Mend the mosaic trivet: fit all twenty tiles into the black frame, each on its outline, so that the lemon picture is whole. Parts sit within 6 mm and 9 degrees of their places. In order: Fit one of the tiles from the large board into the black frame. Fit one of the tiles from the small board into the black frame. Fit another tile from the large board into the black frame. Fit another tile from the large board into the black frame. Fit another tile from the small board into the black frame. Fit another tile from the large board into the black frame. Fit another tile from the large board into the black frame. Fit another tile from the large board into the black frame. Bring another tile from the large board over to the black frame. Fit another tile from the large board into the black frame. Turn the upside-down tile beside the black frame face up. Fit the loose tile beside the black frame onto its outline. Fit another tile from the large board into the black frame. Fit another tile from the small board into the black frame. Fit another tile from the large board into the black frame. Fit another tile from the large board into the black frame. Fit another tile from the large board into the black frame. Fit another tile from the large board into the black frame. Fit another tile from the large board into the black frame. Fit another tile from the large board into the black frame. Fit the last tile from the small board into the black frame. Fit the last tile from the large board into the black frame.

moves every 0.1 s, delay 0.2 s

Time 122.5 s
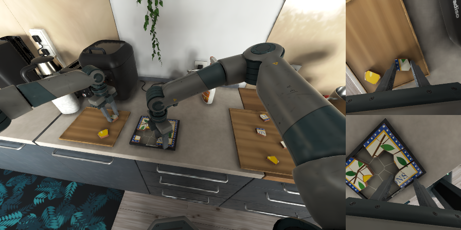C547 R491645337500600500555500417058e571550344 L421644378500600500541500591045e375568306 E494546

R520476496 L513477491500511500500
R535476494500499500500 L516482490500513500500
R553480491 L519489487500516500500
R567485490499498500497 L521494487500517500500e505496505
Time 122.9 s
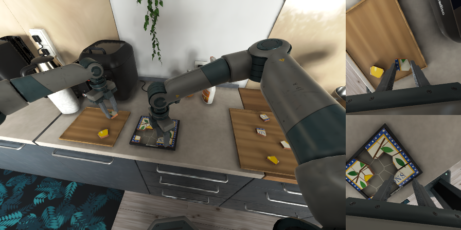C547 R496639337500600501555500417058e577546343 L424637376500600500551500586045e375564306 E494546

R578492488499498500500 L522498486500518500500
R583496487500498500497e580498473 L521499486500517500500
R586499486500498500500e584499465 L520499486500517500500
R586499486500498499500e583500459 L520499486499517500500
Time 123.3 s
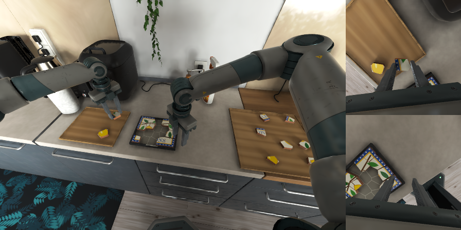C547 R519635333499600500557501418054e601544337 L430635372500600500567500575045e375563306 E494546

R586499486499497499500e584502451 L520499486499517500500
R586499486499497499497e580504444 L520498486499517500500
R586500486e579506436 L520499486500518500500
R586500486500498499500e574509429 L520499486500518500500
